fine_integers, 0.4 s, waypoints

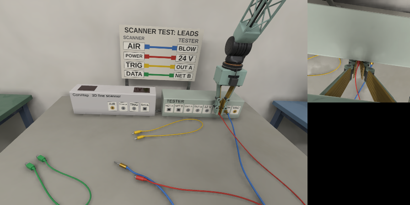R 6 -785 70, 0 2 -100, -100 0 0, 12. Camera 411 -67 507, -5 -87 -49, -100 3 5
557,-78500,6967,-22107,22097,161,1225

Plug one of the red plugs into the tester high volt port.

550,-79440,6976,-22197,22182,-26,0
